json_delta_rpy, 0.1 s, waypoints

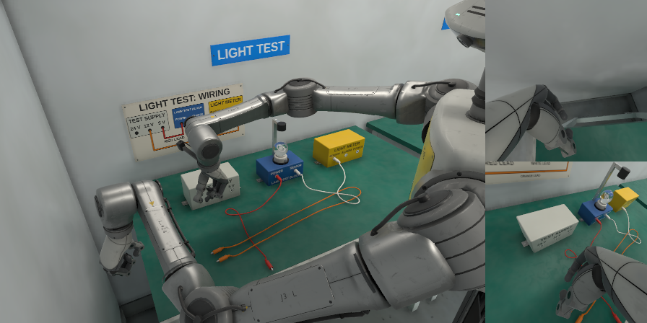R 687 0 146, 22 40 -89, -12 -89 -43, 8, tips 17 34 122, 19 68 124, 7 47 80, -11 43 71. L 745 257 109, -1 -54 -84, -19 -83 53, 9, tips 17 -33 122, 18 -69 124, 7 -47 80, -11 -43 71. Base. Camera 173 632 777, 43 -74 -52, -88 -48 -4

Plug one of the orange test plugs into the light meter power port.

{"right": {"position": {"x": -19.7, "y": 6.5, "z": -16.9}, "rotation": {"roll": -5.7, "pitch": 0.9, "yaw": 11.5}, "thumb": {"thumb_x": 0.7, "thumb_y": 0.9, "thumb_z": -0.8}, "index": {"index_x": 0.0, "index_y": -0.2, "index_z": 0.0}, "middle": {"middle_x": 0.0, "middle_y": 0.0, "middle_z": -0.2}, "ring": {"ring_x": 0.0, "ring_y": 0.0, "ring_z": -1.0}}, "left": {"position": {"x": 0.0, "y": -0.6, "z": 0.2}, "rotation": {"roll": 0.4, "pitch": 0.7, "yaw": -0.5}, "grip": 0.09, "thumb": {"thumb_x": -0.2, "thumb_y": 0.1, "thumb_z": 0.6}, "index": {"index_x": 0.2, "index_y": 0.9, "index_z": -1.0}, "middle": {"middle_x": 0.0, "middle_y": -0.1, "middle_z": 0.2}, "ring": {"ring_x": 0.0, "ring_y": -0.3, "ring_z": -0.3}}, "base": {"forward": 0.3, "left": 0.6, "turn_left": 0.0}}
